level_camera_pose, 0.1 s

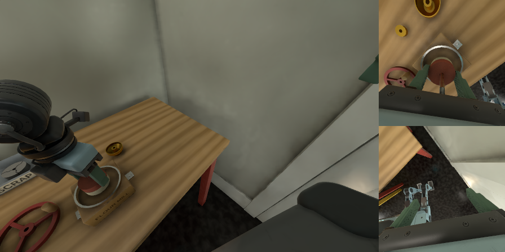R 319 66 202, 0 100 0, 93 0 35, 110. L -248 314 145, 0 100 -1, 98 0 -21, 57. Base. Camera 410, 0 68 73, 100 0 0
R580517301500600500593500535110 L438578286500600499598500479057 B500500500

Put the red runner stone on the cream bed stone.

L438578286500600499598500479073
